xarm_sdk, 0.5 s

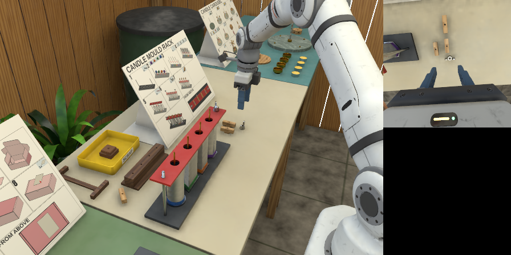R 516 -468 116, -1 1 -100, 11 -99 -1, 53. Base. Camera 150 509 686, 42 -72 -55, -86 -51 1
arm.set_servo_cartesian([516.5, -468.3, 115.9, -179.6, 0.5, 6.2])
arm.set_gripper_position(409)
base.move(0.0, 0.0, 0.0)

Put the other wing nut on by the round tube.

arm.set_servo_cartesian([515.3, -477.9, 50.9, -179.9, 0.5, 6.3])
base.move(-0.1, 0.0, 0.0)
